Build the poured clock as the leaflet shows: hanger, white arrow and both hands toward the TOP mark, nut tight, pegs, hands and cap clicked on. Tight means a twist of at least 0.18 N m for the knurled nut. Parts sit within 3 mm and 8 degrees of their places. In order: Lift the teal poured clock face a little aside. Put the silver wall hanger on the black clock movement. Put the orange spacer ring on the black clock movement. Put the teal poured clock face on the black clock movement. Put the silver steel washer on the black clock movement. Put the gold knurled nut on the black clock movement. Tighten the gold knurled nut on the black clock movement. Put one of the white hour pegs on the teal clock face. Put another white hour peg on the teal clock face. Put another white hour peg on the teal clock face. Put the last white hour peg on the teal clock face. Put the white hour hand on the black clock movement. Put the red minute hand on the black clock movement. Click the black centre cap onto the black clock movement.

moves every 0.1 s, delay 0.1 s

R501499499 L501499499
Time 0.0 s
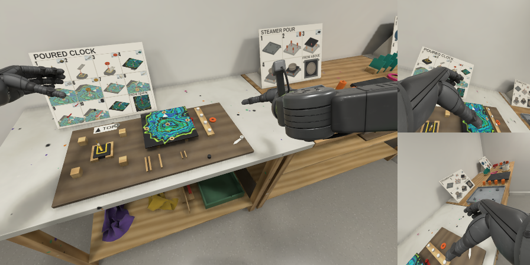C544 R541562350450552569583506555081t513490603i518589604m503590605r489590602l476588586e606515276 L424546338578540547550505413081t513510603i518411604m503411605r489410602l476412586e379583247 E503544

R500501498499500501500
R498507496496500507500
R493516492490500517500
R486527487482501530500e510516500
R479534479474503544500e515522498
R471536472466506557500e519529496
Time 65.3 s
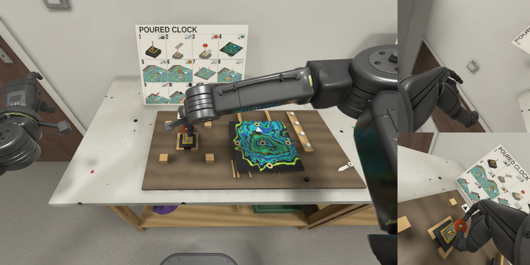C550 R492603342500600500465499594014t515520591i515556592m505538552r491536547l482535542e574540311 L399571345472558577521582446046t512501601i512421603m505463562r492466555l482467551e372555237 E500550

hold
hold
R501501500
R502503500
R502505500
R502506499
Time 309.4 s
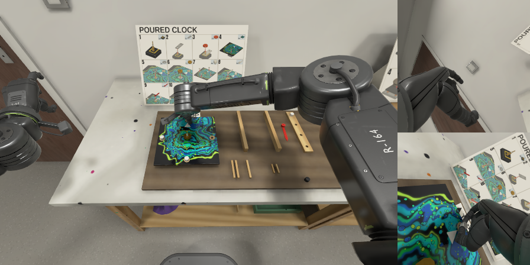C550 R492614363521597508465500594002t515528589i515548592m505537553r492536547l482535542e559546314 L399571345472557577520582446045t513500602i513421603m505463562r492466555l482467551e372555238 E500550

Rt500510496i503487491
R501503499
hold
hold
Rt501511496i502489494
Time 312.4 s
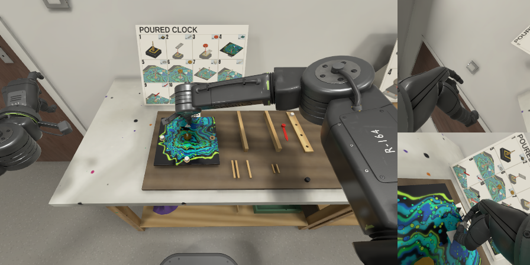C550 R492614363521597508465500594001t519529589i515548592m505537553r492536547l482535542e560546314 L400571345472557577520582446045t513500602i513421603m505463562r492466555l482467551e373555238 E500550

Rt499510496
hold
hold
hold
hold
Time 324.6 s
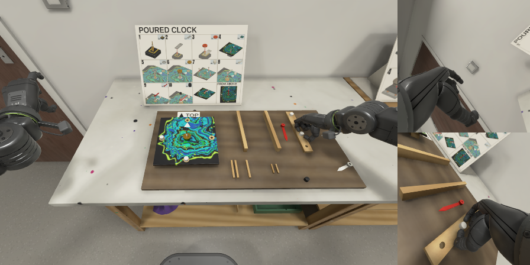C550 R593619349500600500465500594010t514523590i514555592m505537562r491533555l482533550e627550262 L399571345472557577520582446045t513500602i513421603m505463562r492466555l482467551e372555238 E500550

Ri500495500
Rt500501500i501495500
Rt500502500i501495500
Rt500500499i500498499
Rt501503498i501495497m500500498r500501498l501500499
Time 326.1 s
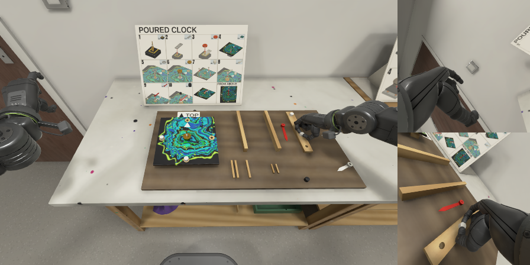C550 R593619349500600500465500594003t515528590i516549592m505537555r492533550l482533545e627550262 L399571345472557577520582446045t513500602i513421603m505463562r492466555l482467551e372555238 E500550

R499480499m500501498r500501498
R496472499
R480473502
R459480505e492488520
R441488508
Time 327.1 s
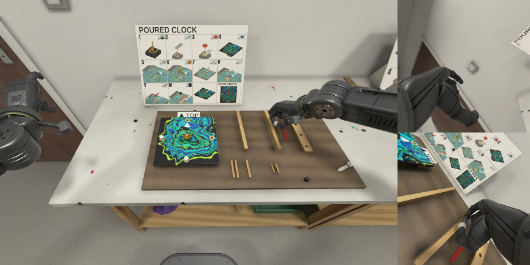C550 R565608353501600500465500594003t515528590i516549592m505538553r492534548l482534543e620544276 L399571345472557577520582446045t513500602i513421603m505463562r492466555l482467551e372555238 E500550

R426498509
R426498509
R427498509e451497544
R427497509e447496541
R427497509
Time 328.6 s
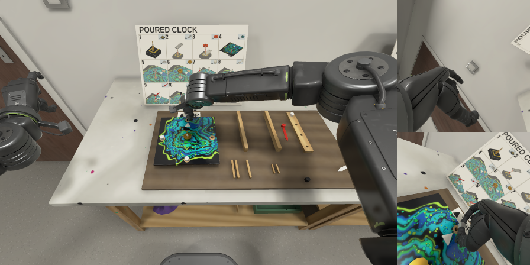C550 R491609363500600500465500594003t516527590i516549592m505538553r492535547l481535543e567544313 L399571345472557577520582446045t513500602i513421603m505463562r492466555l482467551e372555238 E500550

hold
hold
hold
R503499499
hold
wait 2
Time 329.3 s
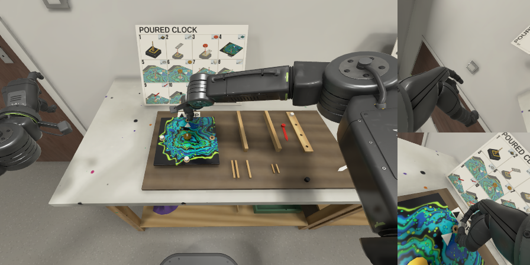C550 R492610363500600500465500594003t516527590i516549592m505538553r492535547l481535542e568544313 L399571345472557577520582446045t513500602i513421603m505463562r492466555l482467551e372555238 E500550

hold
R501500499
R501503498
R501505498
R501506498
R501506499
R501505499
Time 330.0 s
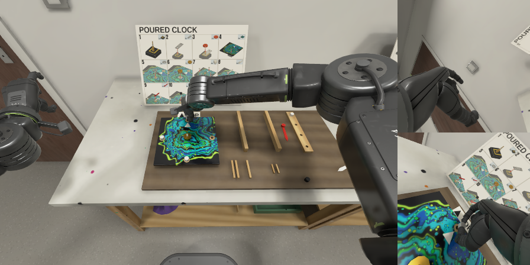C550 R492611363500600500465500594003t516527590i516549592m505538553r492535547l481535542e568545313 L399571345472557577520582446045t513500602i513421603m505463562r492466555l482467551e372555238 E500550

R501504499
R501503499
R501499499
hold
hold
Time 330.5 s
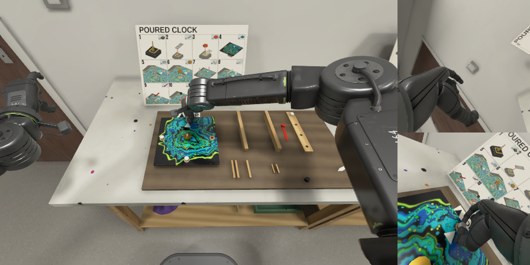C550 R492612363500600500465500594003t516527590i516549592m505538553r492535547l481535542e567546313 L399571345472557577520582446045t513500602i513421603m505463562r492466555l482467551e372555238 E500550

hold
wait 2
R501499498t501509497i501489493r500501500
Rt501510496i501488492
R501501498
R500504498t502512495i502487492
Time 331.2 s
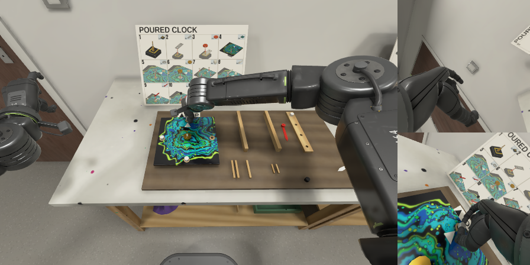C550 R492612363500600500465500594003t516527590i516549592m505538553r492536547l481535542e568546313 L399571345472557577520582446045t513500602i513421603m505463562r492466555l482467551e372555238 E500550

R500506498
R500508498
R501509498
R501510498
hold
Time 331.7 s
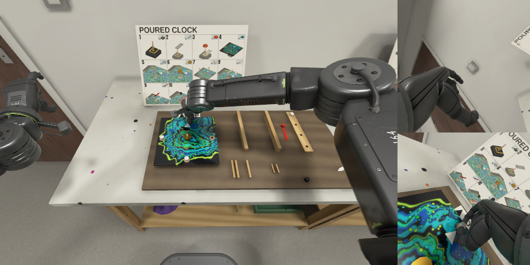C550 R492613363500600500465500594003t516527590i515549592m505538553r492536547l481535542e567547313 L399571345472557577520582446045t513500602i513421603m505463562r492466555l482467551e372555238 E500550

R501508498
hold
hold
R501500499500500500500
Rt500511496
hold
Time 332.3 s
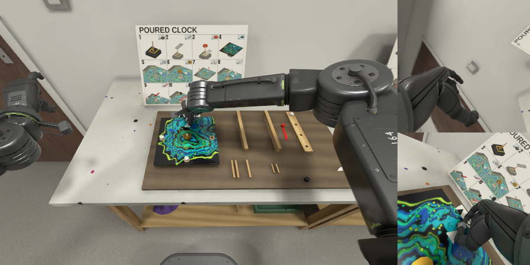C550 R492614363499600500465500594004t517527590i515549592m505538553r492536547l481535542e567547313 L399571345472557577520582446045t513500602i513421603m505463562r492466555l482467551e372555238 E500550

R501500499
R501499499
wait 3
R501500499t500509497i502491495
R501503498t500503499i501497499
R501506498t500499500i500501500
R501506498499500500500t500498500
Rt500497500i499502500
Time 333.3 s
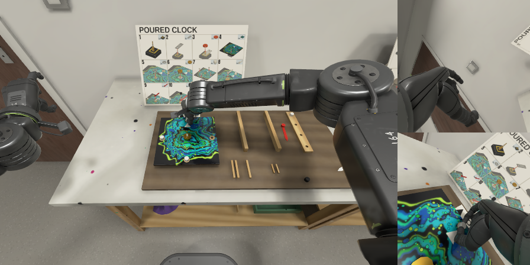C550 R492614363499600500465499594004t517527590i515549592m505538553r492536547l481535542e567547313 L399571345472557577520582446045t513500602i513421603m505463562r492466555l482467551e372555238 E500550

Rt500497501i499503501
Rt499493502i498509501m500499502r500500501l500500501
Rt498492501i498511501m500499505r500499504l500499503
Rt497491501i498511501m500498506r500497504l501498505
Rt497492501i498509501m500499506r500498505l500499503
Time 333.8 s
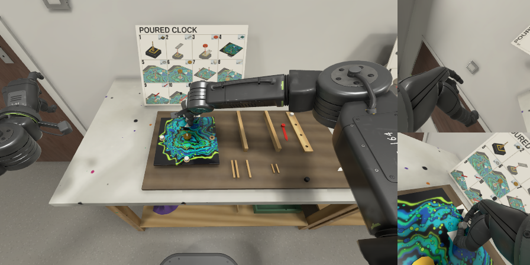C550 R492615363499600500465500594010t516523590i515554590m505537555r492536548l481535543e567548313 L399571345472557577520582446045t513500602i513421603m505463562r492466555l482467551e372555238 E500550

Ri499507502m500500505r500500503l501498503
Rt499499501i500501501r500500504l501499503
R502500499t501506500i501494500m500501501r500500502l501499502
R502489499t501511498i502490498m500500497r500500498l500501499
R507479500t501512497i502489497m500500497l500500498
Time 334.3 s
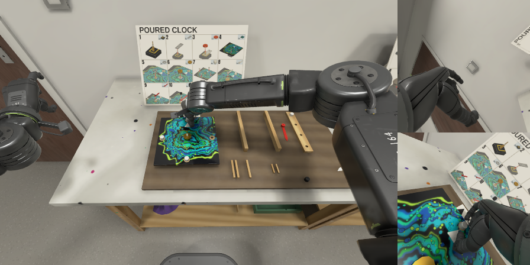C550 R492615363499600499465500594017t514518590i514559590m505537562r492534554l482533549e567548313 L399571346472557577520582446045t513500602i513421603m505463562r492466555l482467551e372555238 E500550

R523474502t501510497i501491497
R542478503t499495502i498507503m500500503r500500502l500500501e535485490
R560487505t499492503i498509504m500499503l500500502e547489485
R570494506e552494481
R574499507t500496501m500500501r500500502e552498478
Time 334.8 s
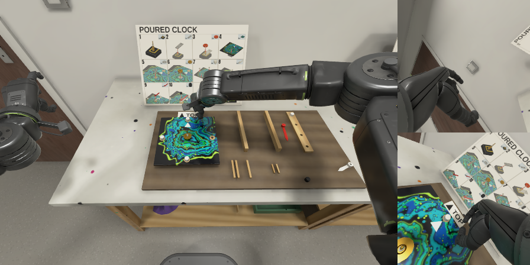C550 R503607364500600500465500594008t514525589i515554591m505536561r492534553l482533548e577543310 L399570345472557577520582446045t513500602i513421603m505463562r492466555l482467551e373555238 E500550

R575501507m500501501l500500501e549500476
R575501507500500499500
R576501507
R576501507
R576501508e534503473
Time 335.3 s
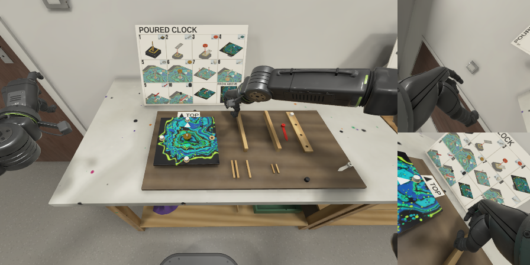C550 R533608367500600500465500594013t514521590i514557592m505537562r492534555l482533550e598543300 L399571345472557577520582446045t513500602i513421603m505463562r492466555l482467551e372555238 E500550

R576501508
R576501508
R576501507
R576501507
R576501507e516507481
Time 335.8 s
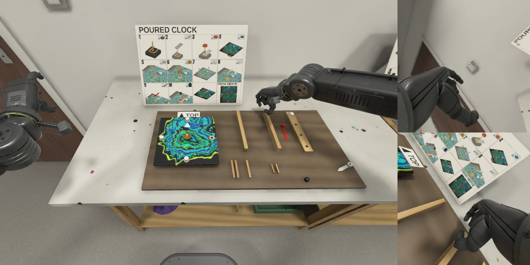C550 R563608371500600500465500594013t514521590i514558592m505537563r492534555l482533550e611545288 L399571345472557577520582446045t513500602i513421603m505463562r492466555l482467551e372555238 E500550

R573503507
R560507505
R543511504
R525510501
hold
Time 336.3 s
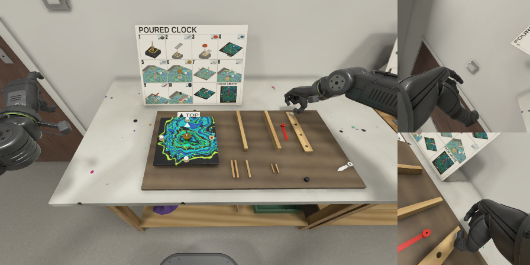C550 R590610374500600499465500594013t514521590i514558592m505537563r492534555l482533550e616549282 L399570345472557577520582446045t513500602i513421603m505463562r492466555l482467551e372555238 E500550

hold
hold
hold
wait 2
R498499500
hold
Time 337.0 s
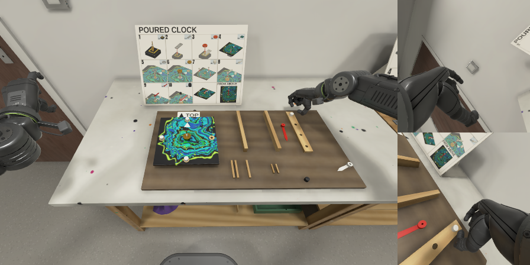C550 R593612374500600500465500594013t514521590i514558592m505537563r492534555l482533550e616550282 L399571345472557577520582446045t513500602i513421603m505463562r492466555l482467551e372555238 E500550

hold
R499499499
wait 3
R500501498
R500503498
R500505498
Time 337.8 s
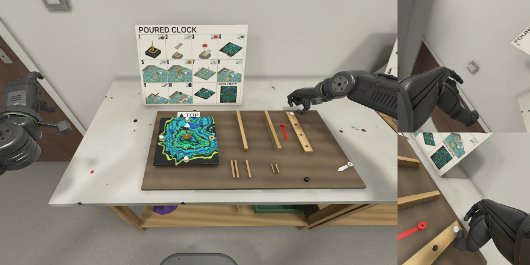C550 R593612374500600500465500594013t514521590i514558592m505537563r492534555l482533550e616550282 L399571345472557577520582446045t513500602i513421603m505463562r492466555l482467551e372555238 E500550

R500506498
R500507498
R500507498
R500507498
R500507499
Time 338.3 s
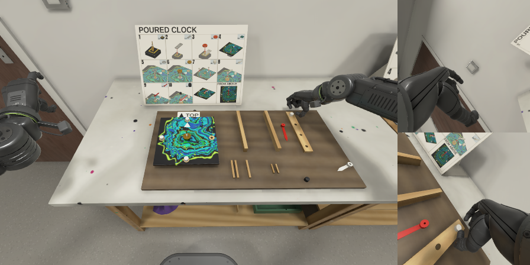C550 R593615374500600500465500594013t514521590i514558592m505537563r492534555l482533550e616551283 L399571345472557577520582446045t513500602i513421603m505463562r492466555l482467551e372555238 E500550

R500507499
R500507499
R500506499
R500505499
hold
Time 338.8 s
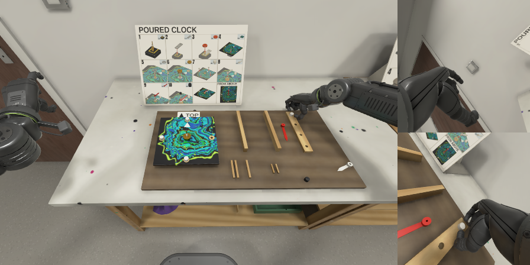C550 R593618374500600500465500594013t514521590i514558592m505537563r492534555l482533550e616552283 L399571345472557577520582446045t513500602i513421603m505463562r492466555l482467551e372555238 E500550

hold
hold
Rt500501500i500498500
Rt501505500i501495500
hold
Ri501495500
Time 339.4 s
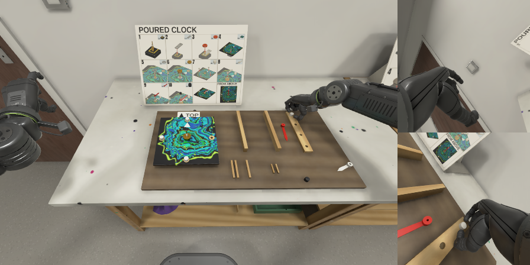C550 R593619374500600500465500594011t514522590i514556592m505537563r492534555l482533550e616553283 L399571345472557577520582446045t513500602i513421603m505463562r492466555l482467551e372555238 E500550

Rt500502500i500495500
Ri500495500
Rt500502500i501495500
Rt500499499i500499499
Rt500502498i501496497m500500498r500500499l500500499
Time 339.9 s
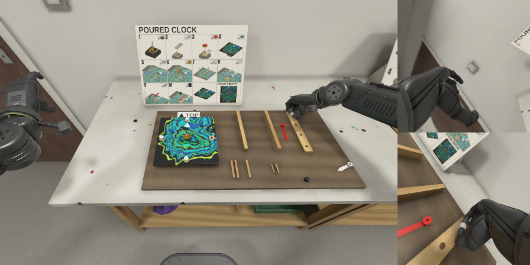C550 R593618374500600500465500594004t515526591i515550592m505537563r492534555l482533550e616553283 L399571345472557577520582446045t513500602i513421603m505463562r492466555l482467551e372555238 E500550

Rt501506497i501493496m500500497r500500497l501500498
Rt501507497i501493496
Rt501508497i502492496m500500497l501500498
Ri502491496m500500497r500500498l500500498
Rt500506498i501492496r500500498
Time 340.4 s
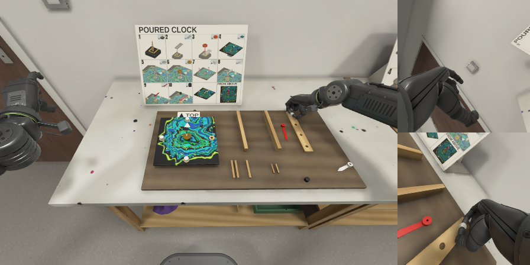C550 R593619374500600500465500594003t515527589i515549591m505537559r492534553l483533548e616553283 L399571345472557577520582446045t513500602i513421603m505463562r492466555l482467551e372555238 E500550

Rt501503499i500494497m500500497r499500498l500500498
Rr499500498
Rt501502499i501495498m500500498r500500498l500501498
R500498498t500503499m500500498r500501498
R500493498m500501498
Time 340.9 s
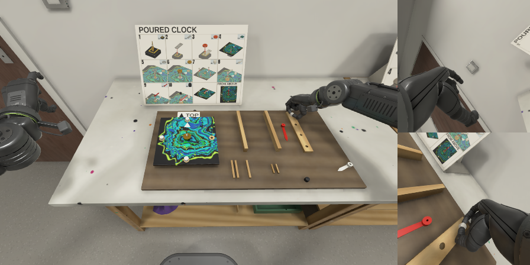C550 R593619374500600500465500594003t515527590i515549592m505537555r492534550l482533545e616553283 L399571345472557577520582446045t513500602i513421603m505463562r492466555l482467551e372555237 E500550

R500486498t500504499i501494497r500501499l500501499
R499476498t500505498m500501499r500501499
R490472495t500506498i501493496l500501499
R472476489t501506498r500501499e502484496
R454484482e501483497
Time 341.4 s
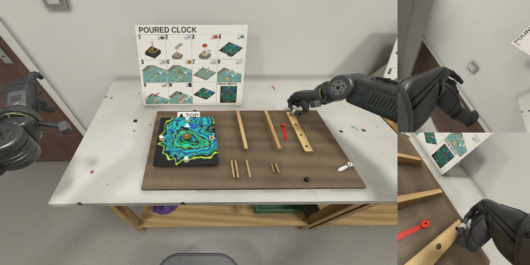C550 R592613374500600500465500594004t515527590i515549592m505538553r492535548l482535543e617550282 L399570345472557577520582446045t513500602i513421603m505463562r492466555l482467551e372555238 E500550

R442491476t501507497i502492496
R436495474t501508497i502491495
R434496473t501509497
R433497473
R433497473e487493516
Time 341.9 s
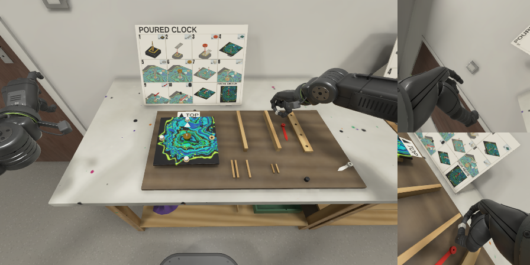C550 R570608365501600500465500594004t515527590i516548592m505538553r492536547l482535543e617545282 L399570345472557577520582446045t513500602i513421603m505463562r492466555l482467551e372555238 E500550

R434497473t501509496i501490494
R434497472
R434498472
R433498472e471497529
R434498473e468498530
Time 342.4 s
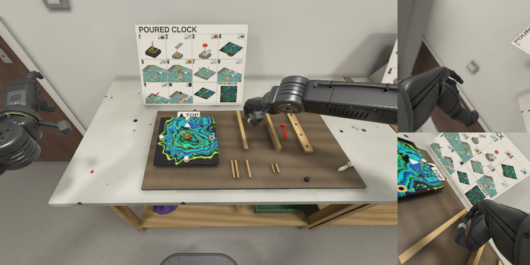C550 R543607354501600500465500594004t515527590i515548592m505538553r492536547l482535543e610543290 L399570345472557577520582446045t513500602i513421603m505463562r492466555l482467551e372555238 E500550

R434497473e463498531
R439500475e462500529
R452505480e465502524
R467509485500499501500
hold
